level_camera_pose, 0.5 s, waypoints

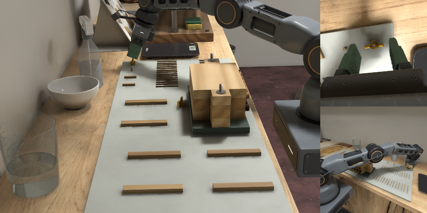R -111 495 1641, -39 92 -1, -1 1 100, 56. Base. Camera 557, -1 40 92, 100 3 0
R472624660461592499499501600056 B500500500

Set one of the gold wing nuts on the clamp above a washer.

R472630660461592500501500600056
